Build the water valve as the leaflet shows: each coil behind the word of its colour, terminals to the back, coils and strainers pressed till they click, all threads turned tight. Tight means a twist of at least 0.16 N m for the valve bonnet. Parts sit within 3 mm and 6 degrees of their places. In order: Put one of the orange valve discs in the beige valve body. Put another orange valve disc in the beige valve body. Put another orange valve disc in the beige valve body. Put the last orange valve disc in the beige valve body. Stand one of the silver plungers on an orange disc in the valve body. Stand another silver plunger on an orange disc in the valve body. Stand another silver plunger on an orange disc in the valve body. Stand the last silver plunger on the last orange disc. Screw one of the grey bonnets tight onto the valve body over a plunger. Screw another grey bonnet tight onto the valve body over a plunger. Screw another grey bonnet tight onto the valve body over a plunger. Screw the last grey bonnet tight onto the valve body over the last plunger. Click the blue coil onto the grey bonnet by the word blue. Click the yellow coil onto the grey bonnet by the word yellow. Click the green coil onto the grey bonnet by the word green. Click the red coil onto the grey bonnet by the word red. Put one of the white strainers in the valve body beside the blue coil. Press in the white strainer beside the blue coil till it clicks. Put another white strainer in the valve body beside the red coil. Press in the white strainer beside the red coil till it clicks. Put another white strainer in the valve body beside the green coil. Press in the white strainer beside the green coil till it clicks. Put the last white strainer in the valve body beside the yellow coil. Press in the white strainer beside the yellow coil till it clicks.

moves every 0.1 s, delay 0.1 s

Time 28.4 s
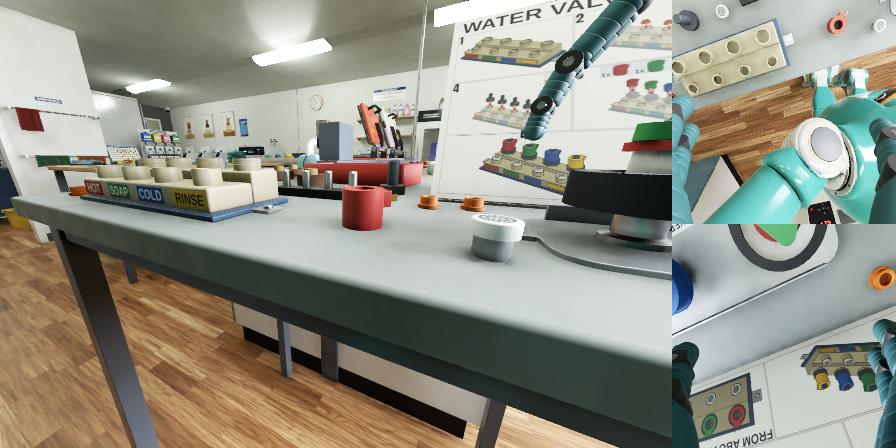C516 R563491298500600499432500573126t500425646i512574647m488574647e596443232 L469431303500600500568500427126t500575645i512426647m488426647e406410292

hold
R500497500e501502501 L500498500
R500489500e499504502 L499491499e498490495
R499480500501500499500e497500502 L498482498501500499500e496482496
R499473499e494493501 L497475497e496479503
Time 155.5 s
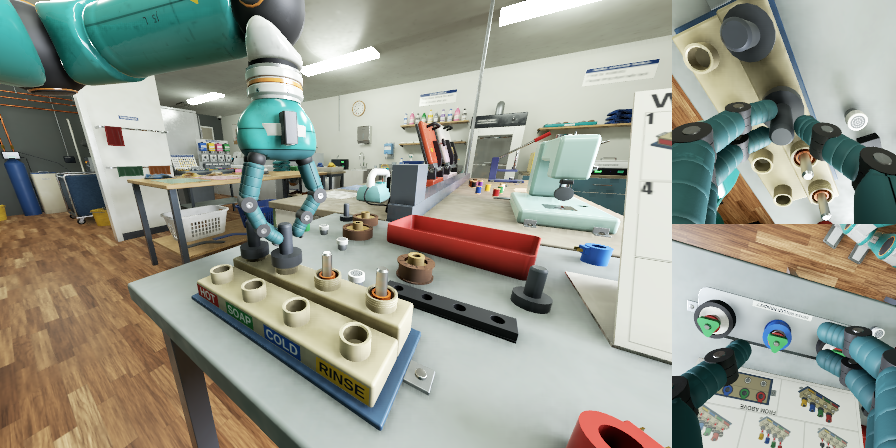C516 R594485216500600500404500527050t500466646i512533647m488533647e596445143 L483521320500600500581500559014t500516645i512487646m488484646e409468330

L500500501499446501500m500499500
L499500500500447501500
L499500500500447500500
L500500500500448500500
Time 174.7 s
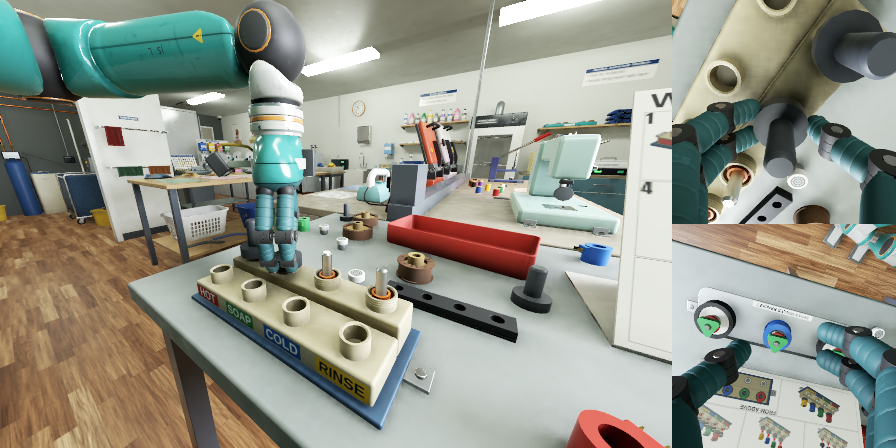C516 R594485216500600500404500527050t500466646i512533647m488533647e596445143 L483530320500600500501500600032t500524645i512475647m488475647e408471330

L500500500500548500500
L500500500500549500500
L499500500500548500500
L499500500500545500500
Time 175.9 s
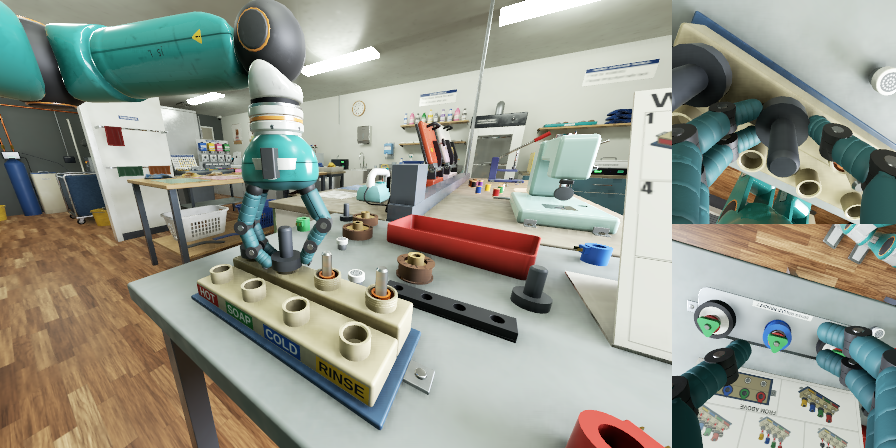C516 R594485216500600500404500527050t500466646i512533647m488533647e596445143 L483530319500600500600500493032t500525645i512476646m488476647e408472330

Lt500490497i500507498m500507498
Lt500496499i500502499m500502499
Lt500501500i500499500m500499500
Lt500502500i500498500m500498500
Lt500503500i500496500m500497500
Lt500503500i500496500m500497500
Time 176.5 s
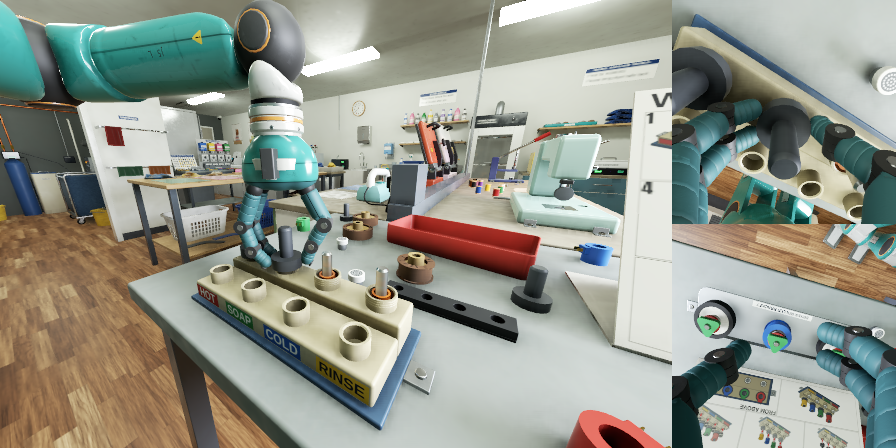C516 R594485216500600500404500527050t500466646i512533647m488533647e596445143 L483530320500600500600500491035t500528645i512475646m488474647e408472330

hold
hold
L500499500i500499500m500499500
L500497500
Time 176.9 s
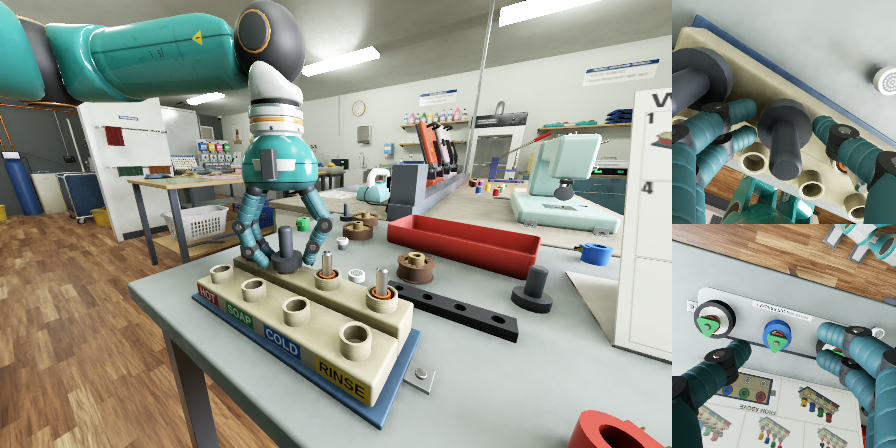C516 R594485216500600500404500527050t500466646i512533647m488533647e596445143 L483530320500600500600500491042t500530645i512472646m488471647e408472330

L500494500
L500490500
L500485500499499500500t500496500i500504500m500505500
L500479505499493500500t500495500
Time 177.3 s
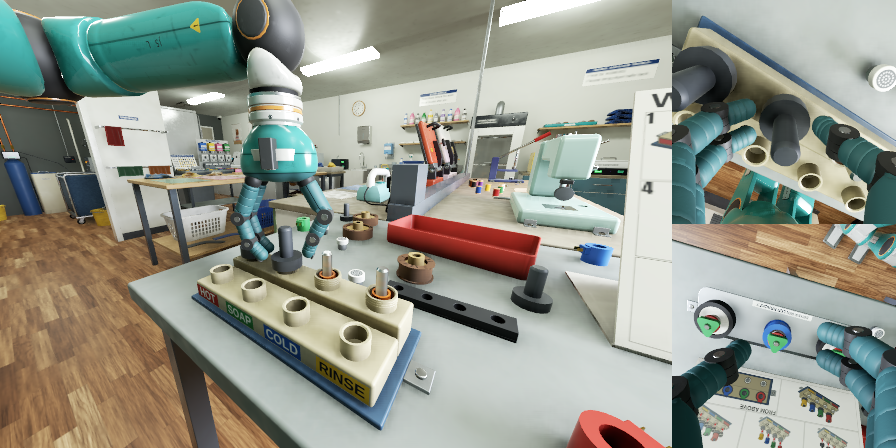C516 R594485216500600500404500527050t500466646i512533647m488533647e596445143 L483526320500600500600500491042t500530645i512471646m488471647e408471330

L499476512500487500500i500504500
L497477526500481500500t500497499m500503499
L495482541500477500500t500499500m500501500
L494490552500475500500t500496499i500503500m500504499
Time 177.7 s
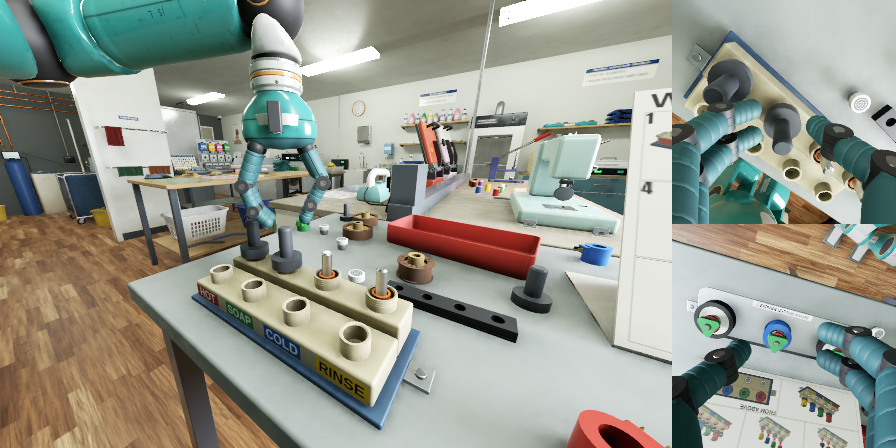C516 R594485216500600500404500527050t500466646i512533647m488533647e596445143 L482517328500600500599500514032t500525645i512475646m488476646e407466329

L494497557500475500500t500491498i500506499m500507499
L493500559500475501500t500501500i500500501m500499500
L493500559501475501500t500503501
L493500558501475500500i500497501
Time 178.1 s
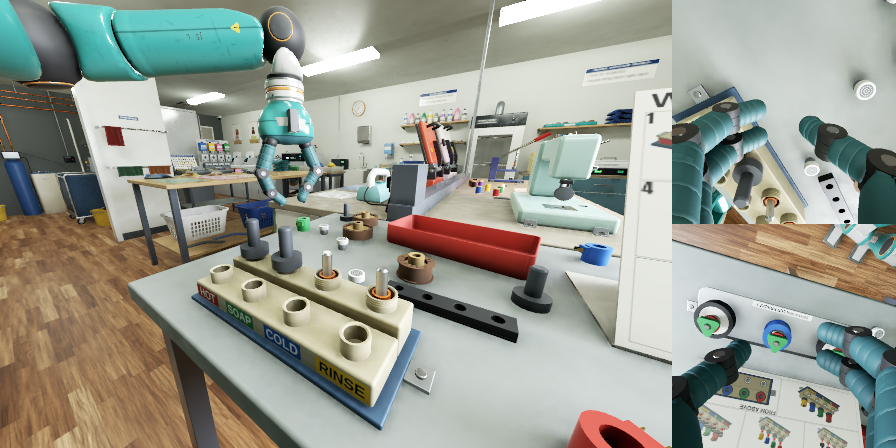C516 R594485216500600500404500527050t500466646i512533647m488533647e596445143 L479515352500600499587501550026t500521644i512478646m488479646e408467329

L493501559501474500500
L493501559501474500500
L494501559501475500500
L494501557501475501500
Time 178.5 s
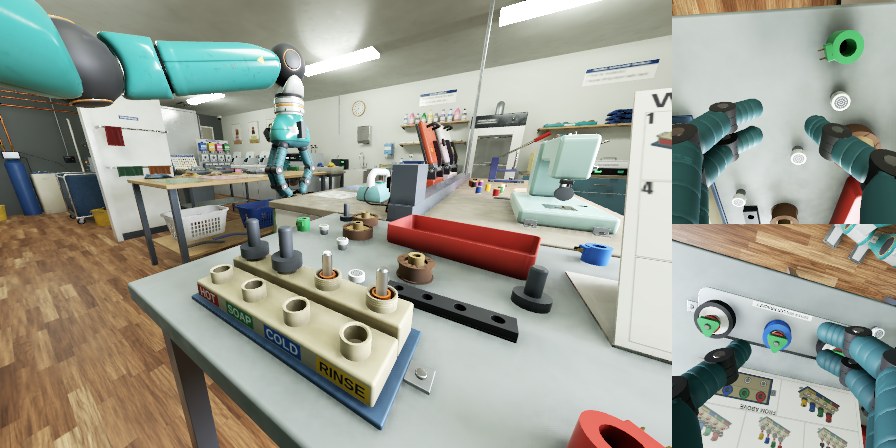C516 R594485216500600500404500527050t500466646i512533647m488533647e596445143 L477515375500600499565500576031t500524645i512476647m488476646e416471333

L495502553501475501500
L495504545501475501500
L496506535501476500500
L498507523502479501500
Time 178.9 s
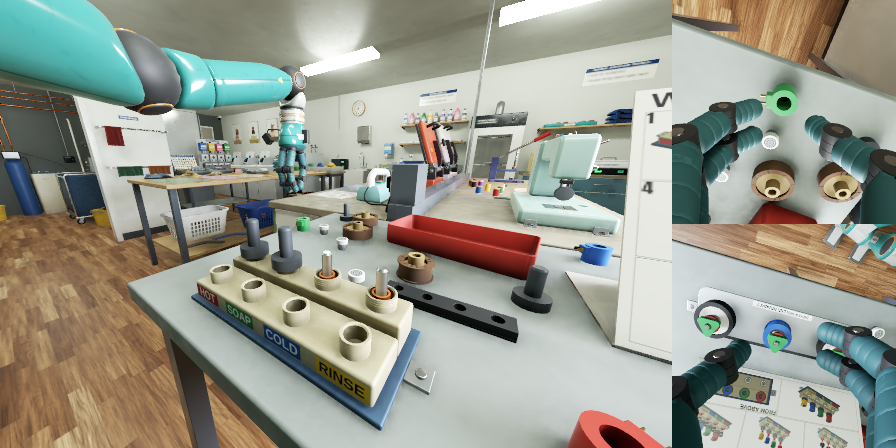C516 R594485216500600500404500527050t500466646i512533647m488533647e596445143 L474516399500600498528501596031t500525645i512476647m488476646e433472337

L499507513502484501500
L500504506501491501500
hold
hold
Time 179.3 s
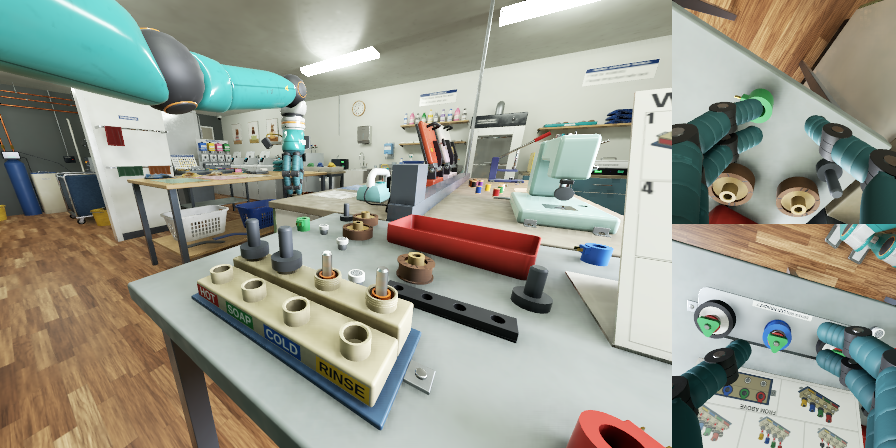C516 R594485216500600500404500527050t500466646i512533647m488533647e596445143 L474518404500600499508501600031t500525645i512476647m488476646e442472338

hold
B499502498
B498507491
B496515482
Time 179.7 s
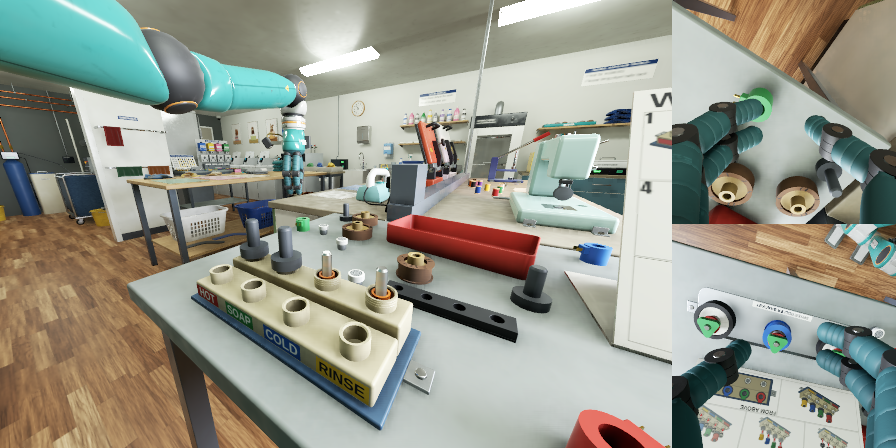C516 R594485216500600500404500527050t500466646i512533647m488533647e596445143 L474518404499600500509500600031t500525645i512476647m488476646e441472338

B494522474
B492528467
B491532463
B491533461
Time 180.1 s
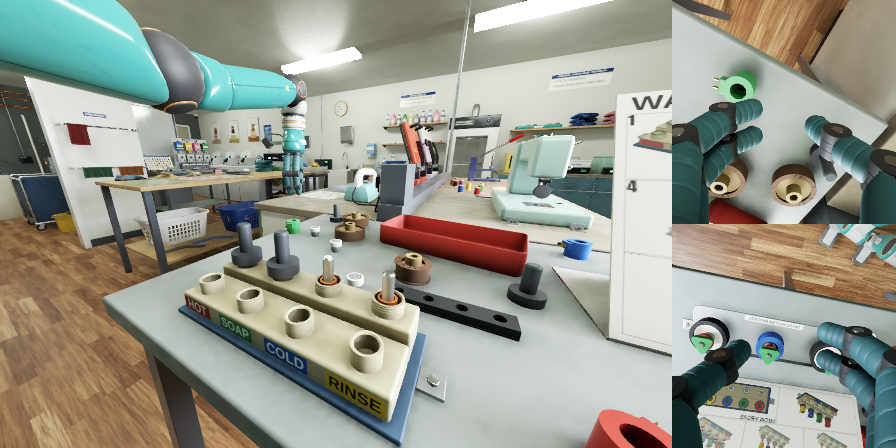C516 R594485216500600500404500527050t500466646i512533647m488533647e596445143 L474518404499600500509500600031t500525645i512476647m488476646e442472338

B491531463
B492527467
L501500500 B494522474
B496515482
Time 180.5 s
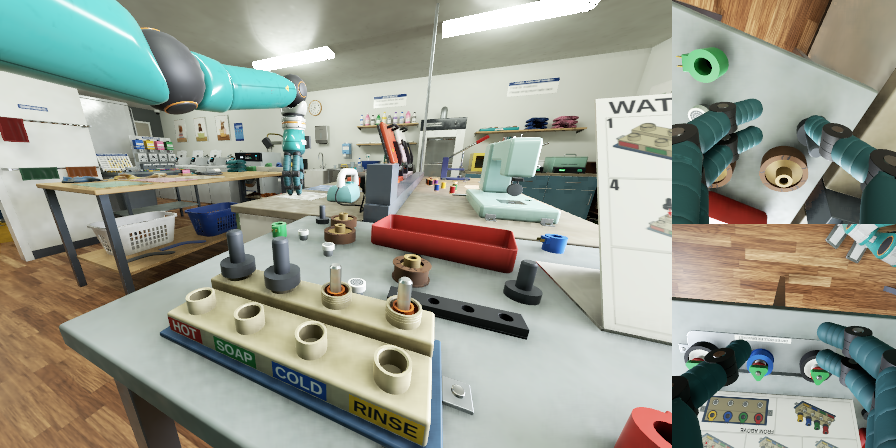C516 R594485216500600500404500527050t500466646i512533647m488533647e598445144 L474518404500600500509500600031t500525645i512476647m488476646e442472336

B498507491
hold
hold
hold
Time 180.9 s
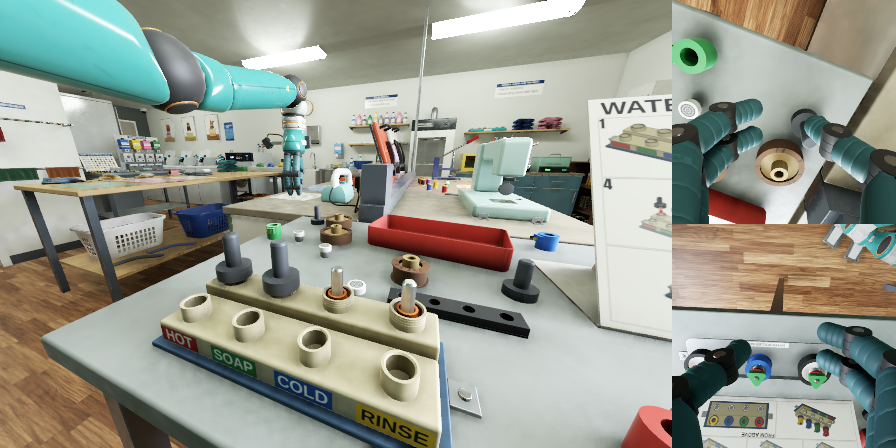C516 R594485216500600500404500527050t500466646i512533647m488533647e596445143 L474518404499600500509500600031t500525645i512476647m488476646e442472338

hold
hold
hold
hold
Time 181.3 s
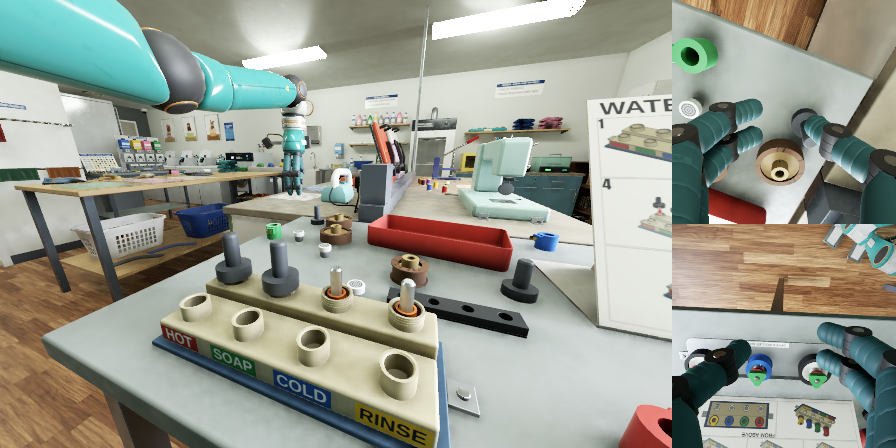C516 R594485216500600500404500527050t500466646i512533647m488533647e596445143 L474518404500600500509500600031t500525645i512476647m488476646e442472337

L500504499500495500500
L499508499500490499500
L499508499500489499500
L499506499500489500500
